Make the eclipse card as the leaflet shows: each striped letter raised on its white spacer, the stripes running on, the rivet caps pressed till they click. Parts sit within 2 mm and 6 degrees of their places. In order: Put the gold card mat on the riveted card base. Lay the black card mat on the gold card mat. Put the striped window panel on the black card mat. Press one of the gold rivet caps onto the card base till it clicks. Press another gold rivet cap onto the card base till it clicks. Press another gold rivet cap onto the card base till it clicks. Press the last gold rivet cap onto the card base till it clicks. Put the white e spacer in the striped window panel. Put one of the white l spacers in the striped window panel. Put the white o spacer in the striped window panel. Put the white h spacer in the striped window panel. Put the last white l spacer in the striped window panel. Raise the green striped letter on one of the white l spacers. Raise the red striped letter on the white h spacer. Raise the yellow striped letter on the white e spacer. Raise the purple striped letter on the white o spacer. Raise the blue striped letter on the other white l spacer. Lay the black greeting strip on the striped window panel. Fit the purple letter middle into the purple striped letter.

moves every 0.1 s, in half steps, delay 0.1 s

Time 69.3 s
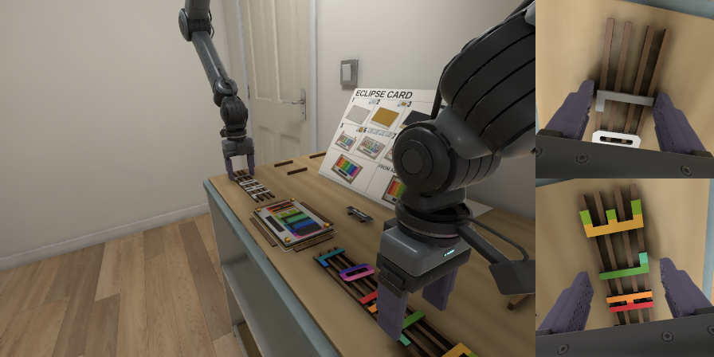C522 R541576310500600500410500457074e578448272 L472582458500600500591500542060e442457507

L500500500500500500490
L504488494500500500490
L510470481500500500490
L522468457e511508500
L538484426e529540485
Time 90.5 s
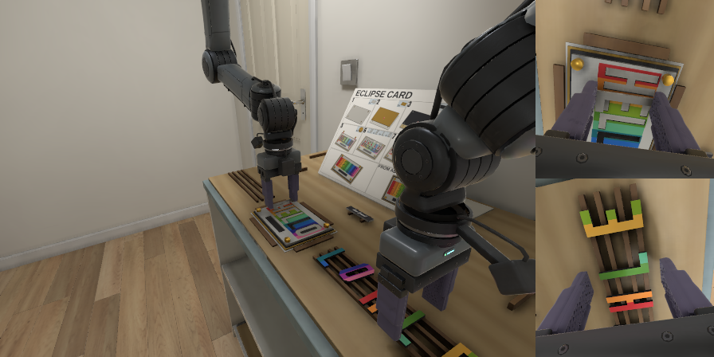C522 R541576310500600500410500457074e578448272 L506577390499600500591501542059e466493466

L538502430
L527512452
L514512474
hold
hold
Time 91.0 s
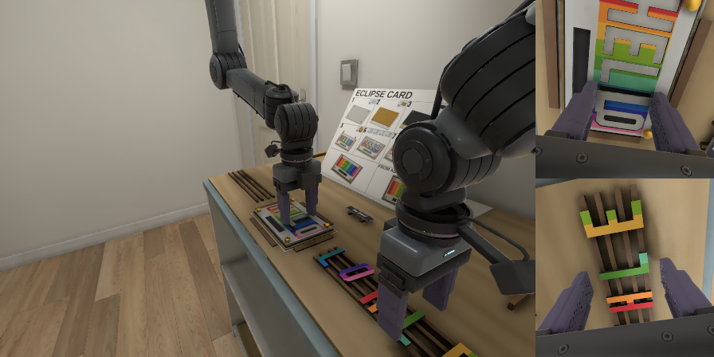C522 R541576310500600500410500457074e578448272 L512578378499600500591501542059e472496455

hold
L500502500
hold
L500500500
L500504500
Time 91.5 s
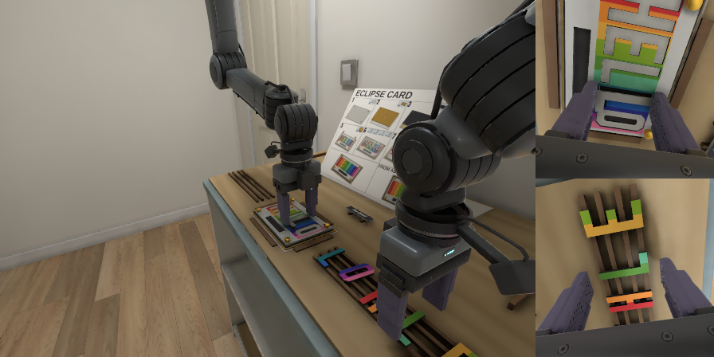C522 R541576310500600500410500457074e578448272 L512579378499600500591501542059e472496455

L501512502499502498500
L503514501
L501512502
L500506500
L500504500
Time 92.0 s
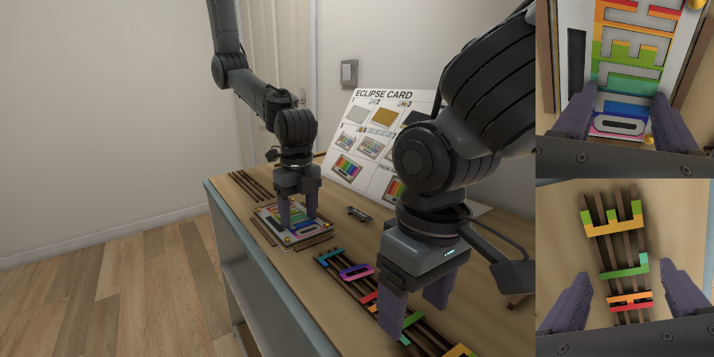C522 R541577310500600500410500457074e578448272 L512581379500600500591500541059e474496455

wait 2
R502512499500500500492
R504522500
R503522501
R500518500
hold
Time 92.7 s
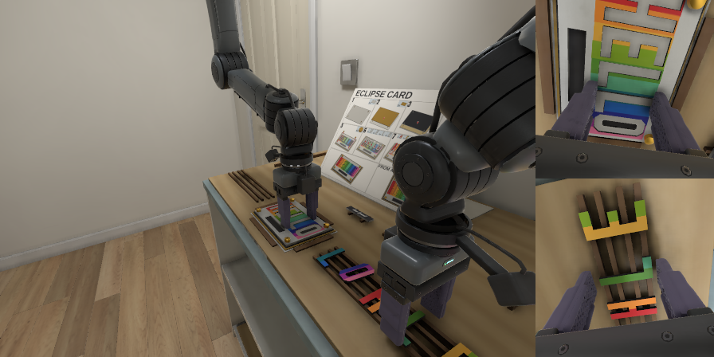C522 R542581310500600500410500457066e576451273 L512581379500600500591500541059e474496455

R502502499
R502500499501500502460 L500504500500500500510
R502500499501500502460 L500504500500500500506
R502500499500500500490
R499500498500500500490
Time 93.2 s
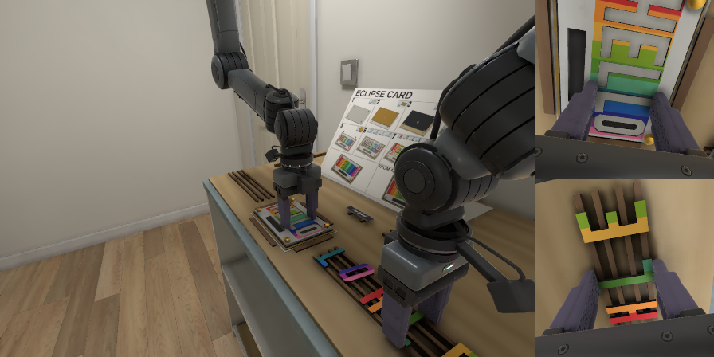C522 R542581310499600500410500457059e577451274 L512581379500600500591500541060e474496454

R498496501500500500490 L498498501
R493480511 L498478501
R487466528 L498454505500500500529
R473474559 L485454533
R461490589 L466468564
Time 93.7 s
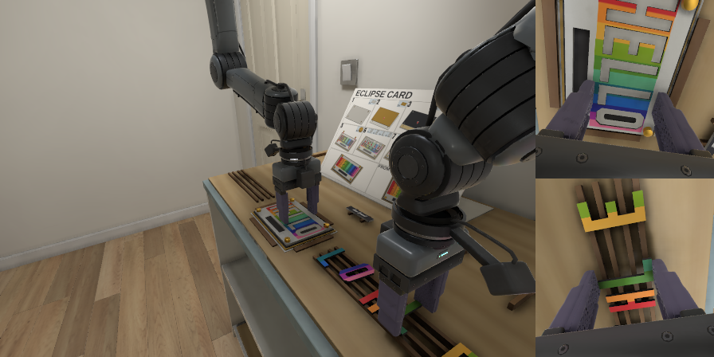C522 R540577314500600500410500457059e576452273 L512575379500600500591500541065e470495458

R453500607 L451486587
R455502602 L453496590500498500500
R456500600e464568541 L453500590
R457500602 L452500593
R458500603 L452500593
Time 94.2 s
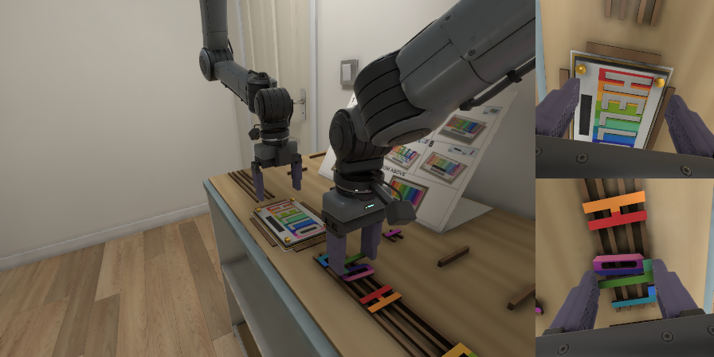C522 R528576342500600500410500457059e566469283 L500572403500600500591500542094e458486481

R454500600 L453500590
R456500600 L452500589
R456500600 L455500585e482442566
R456500600 L464500569500498500500
R459502595 L475502548
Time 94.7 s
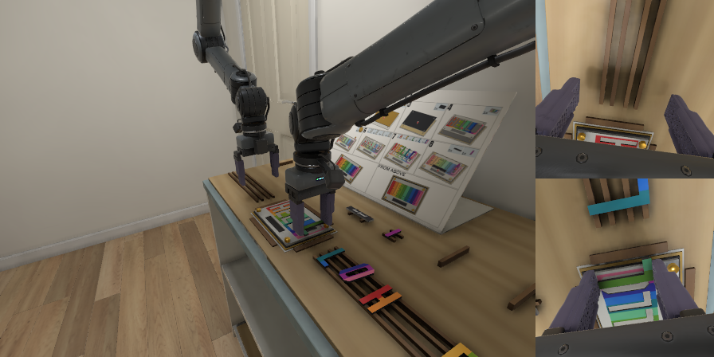C522 R515576370500600500410500457059e556486302 L487571427500600500591500542094e452471499

R467508572 L487502522
R479512546 L496500506
R491510521
hold
hold
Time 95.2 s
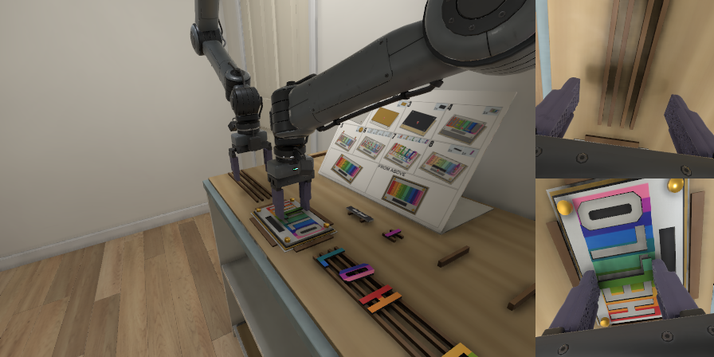C522 R509578384500600500410500457059e550491312 L484571431500600500590500543094e451469501

hold
hold
R502508499500502500500
R504516500497504499500
R502516499
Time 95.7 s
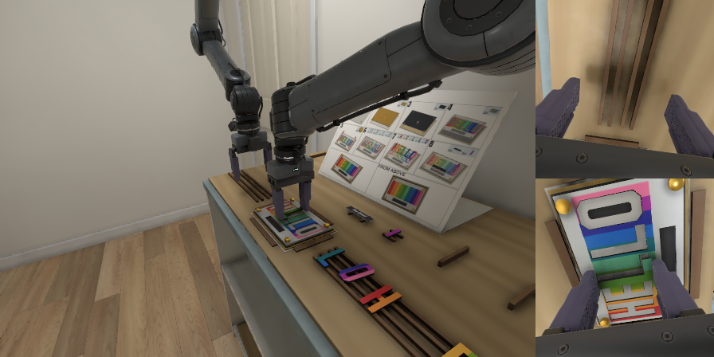C522 R510579384500600500409500458059e549491312 L484572431500600500590500543094e451469501

R501510502
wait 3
R500502500500500500510
R500502500500500500506
hold
hold
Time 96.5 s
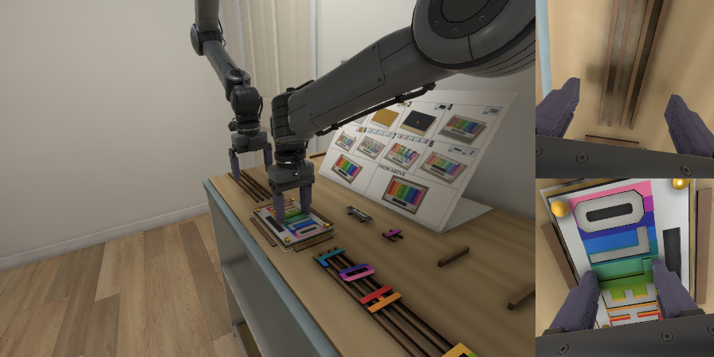C522 R510581384500600499409500459059e548492313 L484572431500600500590500543094e451469501

hold
hold
hold
hold
R501488497
R504468492
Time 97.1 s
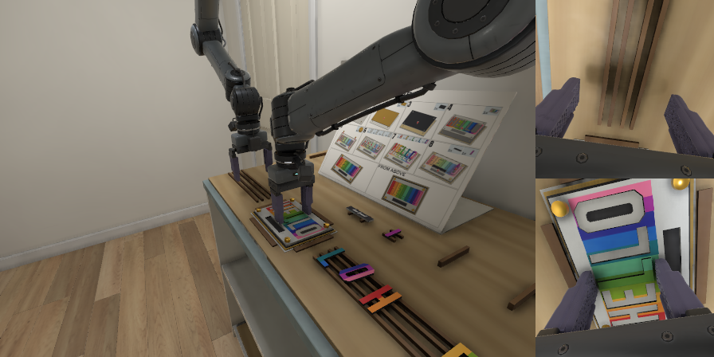C522 R510581384500600500409500459065e548492313 L484572431500600500590500543094e451469501

R512464470500500500509
R525478437
R536492414
R540500408
R538502409
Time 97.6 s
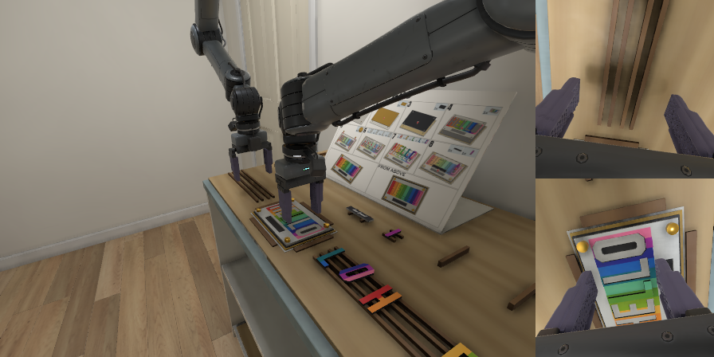C522 R516575369500600499409500459073e558484298 L484572431500600500590500543094e451469501

R538500409500498500500
R538500409
R538500409
R538500409
R538500409
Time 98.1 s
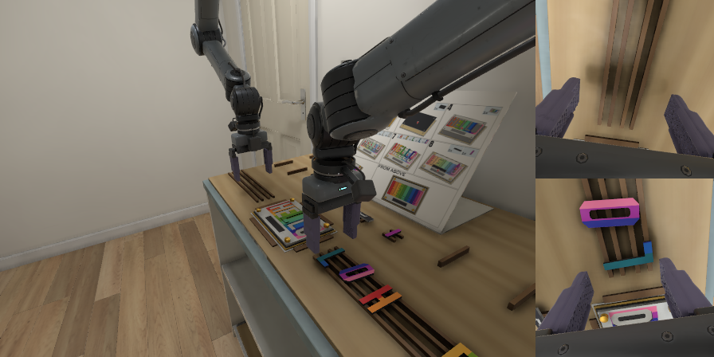C522 R526575347500600500409500458074e565471284 L484572431500600500590500543094e451469501

R539500411
R539500411
R533504423
R522510445
R510510471
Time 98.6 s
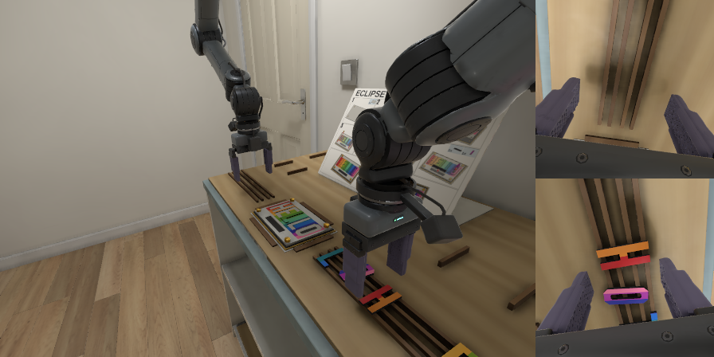C522 R537576321500600500409500458074e575454274 L485572431500600500590500543094e451469501

R505504490
hold
hold
hold
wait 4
R500514500501498502492
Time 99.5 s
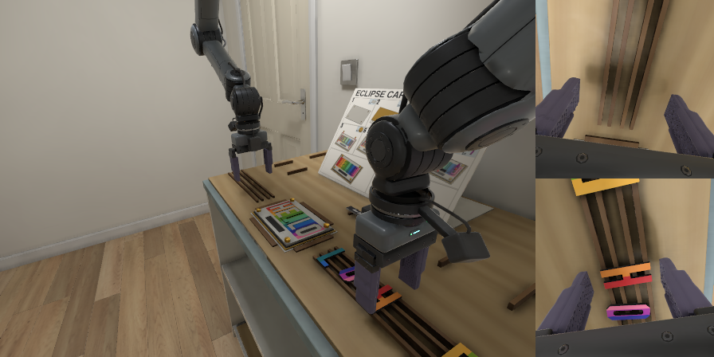C522 R538576319500600500409500458074e575453274 L484572431500600500590500543094e451469501

R500524500
R501522502
R500516500
R502510499
hold
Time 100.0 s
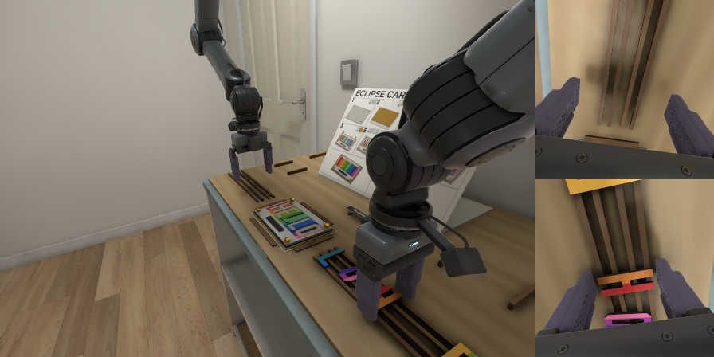C522 R538581319499600500410499457066e574456275 L484572431500600500590500543094e451469501

hold
R498500501500498500460
R500500500500498500460
R500500500500500500460
hold
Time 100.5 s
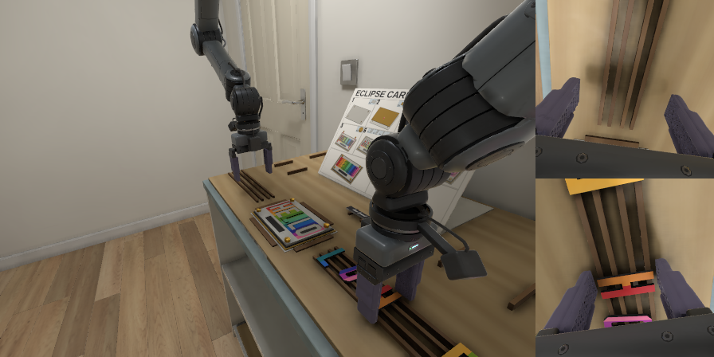C522 R538581319499600500410499456066e574456275 L484572431500600500590500543094e451469501

R500500500500500500460
R500500500500500500490
R499496503500500500490
R495480508500500500490
R491466521
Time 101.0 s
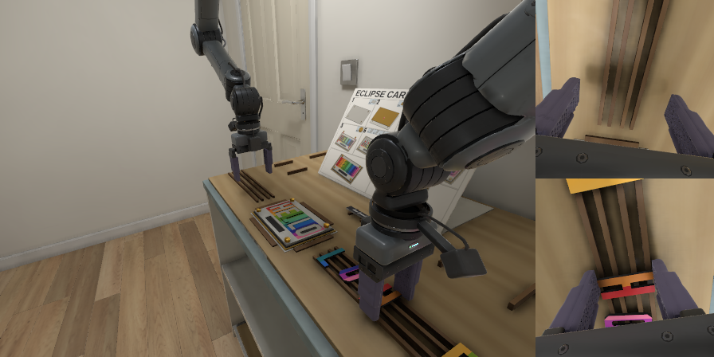C522 R537580320499600500410499457059e574456275 L484572431500600500590500543094e451469501

R480474548
R467492577
R458500593 L499500503
R459500595
R460500592e467562544
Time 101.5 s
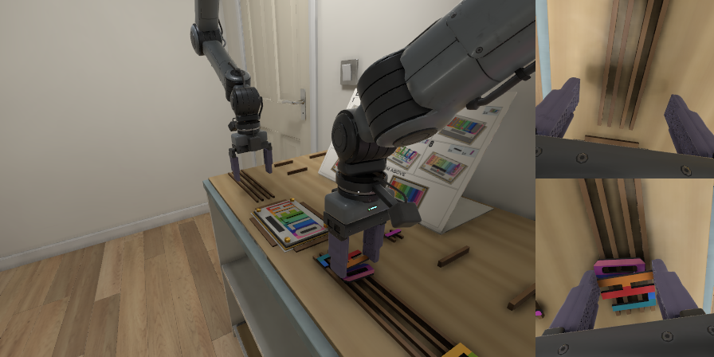C522 R528576340499600500410499457059e567466280 L484572431500600500590500543094e451469501

R459500590
R462500591
R461500589
R460500592
R460500592
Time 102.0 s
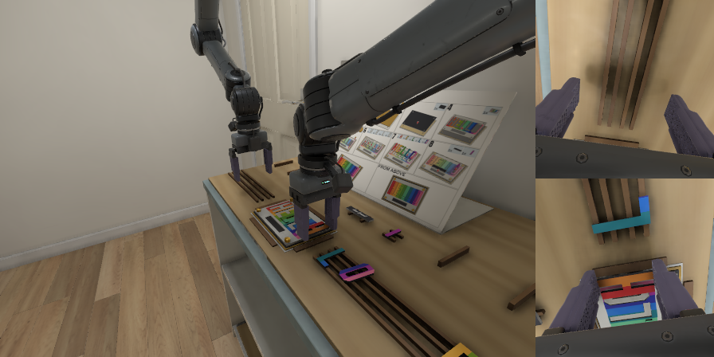C522 R517576365499600500410499457059e558482296 L484572431500600500590500543094e451469501

R460500592
R461500589
R461500589
R463500584
R473506564
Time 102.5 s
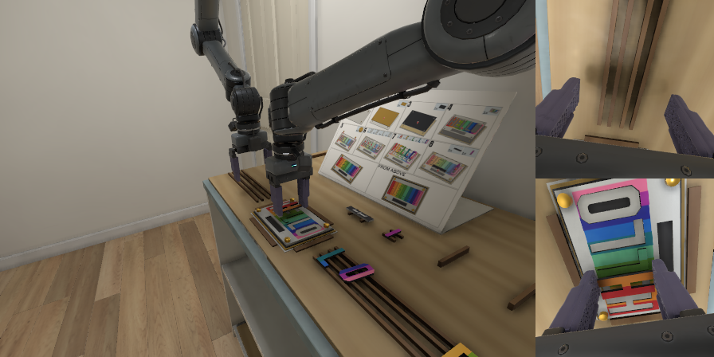C522 R508577387500600500410499457059e551492313 L484572431500600500590500543094e451469501

R482512539
R493510515
R497504503
hold
R500500500
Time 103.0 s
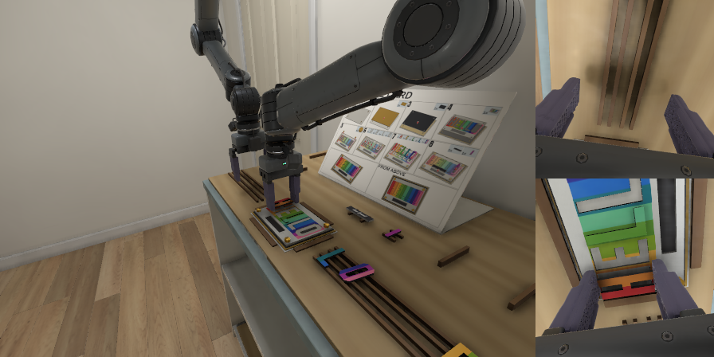C522 R504578395499600500410499457059e545494322 L484572431500600500590500543094e451469501

hold
R502508499502502499500
R502516499
R502516499
R501508502
hold
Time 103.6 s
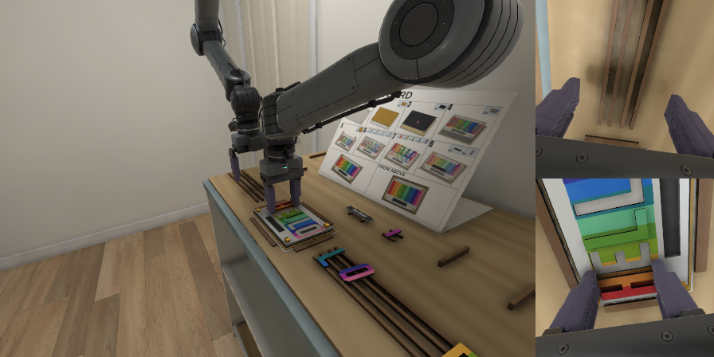C522 R505581395500600501409500457059e544494322 L485572431500600500590500543094e451469501

hold
hold
R501502504
hold
R501504504
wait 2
